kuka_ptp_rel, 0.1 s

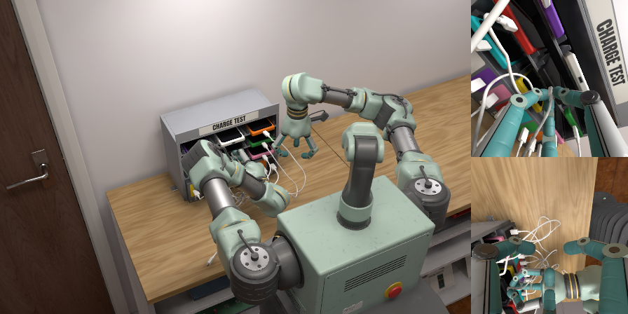R joints 86 31 -71 100 141 -138 -24, 498 -146 202, 0 0 -100, -82 57 0, 48, tips 0 -32 132, 28 16 132, -28 16 132. L joints 93 -3 -137 103 53 -127 5, 616 0 152, 100 4 -5, 5 2 100, 3, tips 0 14 145, 4 -5 146, -6 -5 144. Torso joints 396. Base. Camera -544 495 1253, 69 -30 -66, -42 -91 -3

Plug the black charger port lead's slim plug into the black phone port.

R: PTP_REL {A1 0.06, A2 0.04, A3 -0.03, A4 0.15, A5 0.04, A6 0.04, A7 0.10}
L: PTP_REL {A1 -0.13, A2 0.09, A3 0.25, A4 0.72, A5 0.67, A6 -1.30, A7 0.64}
L: GRIP(6.0)
L: SET_thumb({thumb_x 0.0, thumb_y 1.7, thumb_z 0.2})
L: SET_index({index_x 1.5, index_y -1.0, index_z 0.3})
L: SET_middle({middle_x -1.2, middle_y -1.0, middle_z 0.4})
